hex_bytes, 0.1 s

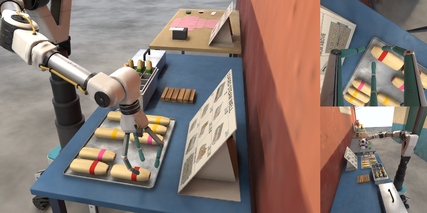R -57 625 731, 17 98 -4, -96 18 22, 60, tips 0 -36 200, 32 18 200, -32 19 199. Base. Camera 689, -1 49 87, 100 1 0

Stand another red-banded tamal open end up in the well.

7FE81B872800800800AAA8008008007E77F97FF800800800800800800
